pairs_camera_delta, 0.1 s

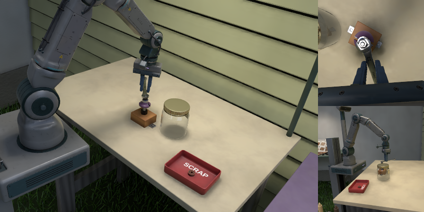R -59 -73 1327, -14 85 51, -98 -19 6, 18. Base. Camera 763, 11 -85 -52

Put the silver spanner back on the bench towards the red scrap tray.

position x=+9 y=-1 z=+1 rotation rx=+0.6 ry=+0.8 rz=-1.1 grip=-18 | base forward=+0 left=+0 turn_left=+0.0
